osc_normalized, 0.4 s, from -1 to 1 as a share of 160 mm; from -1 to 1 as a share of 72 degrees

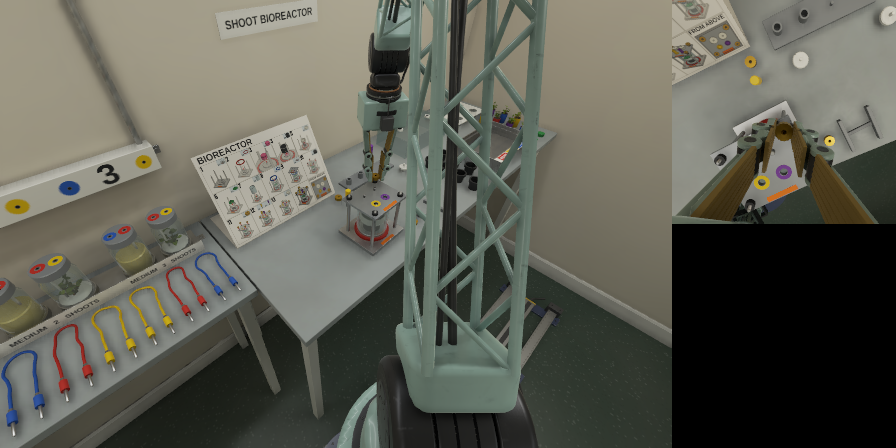R 555 -474 187, 0 0 -100, -53 -85 1, 25. Base. Camera 41 155 738, 54 -48 -69, -67 -74 0

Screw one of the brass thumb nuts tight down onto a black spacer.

[0.000, 0.000, 0.000, 0.000, 0.000, 0.000, 0.54, 0.000, 0.000, 0.000]
